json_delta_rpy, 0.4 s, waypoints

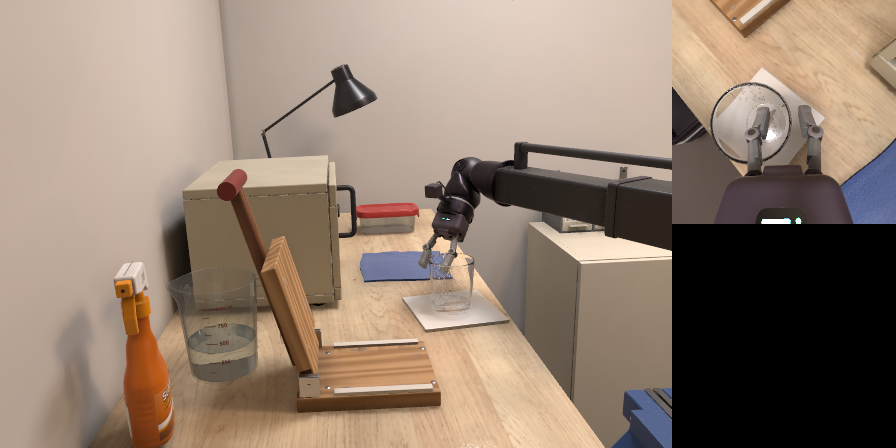R 552 -681 86, 45 54 -71, 77 -64 0, 32. Camera 722 331 434, 0 -97 -25, -100 1 -5

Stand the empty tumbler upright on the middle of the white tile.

{"arm": {"position": {"x": 0.0, "y": -0.1, "z": 11.8}}}
